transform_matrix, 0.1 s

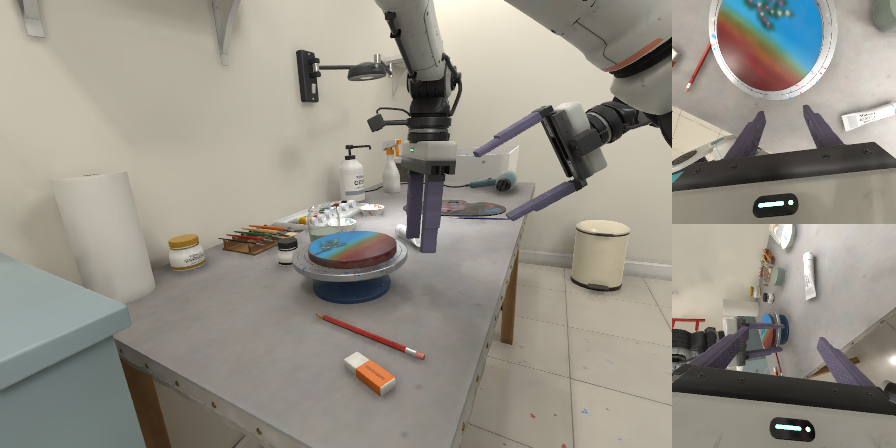R 418 158 149, 24 85 -47, -12 -45 -88, 128. L 396 328 74, 1 9 -100, 99 -13 0, 70. Camera -113 575 261, 95 -18 -26, -21 -97 -8
right matrix: 0.964 -0.124 0.235 0.418 -0.266 -0.449 0.853 0.158 0.000 -0.885 -0.466 0.149; gripper: 0.128
left matrix: 0.132 0.991 0.012 0.396 0.987 -0.133 0.086 0.328 0.087 0.000 -0.996 0.074; gripper: 0.070

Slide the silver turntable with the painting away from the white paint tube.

right matrix: 0.964 -0.124 0.235 0.418 -0.266 -0.450 0.853 0.158 0.000 -0.885 -0.466 0.149
left matrix: 0.132 0.991 0.013 0.397 0.987 -0.133 0.086 0.337 0.087 0.001 -0.996 0.058
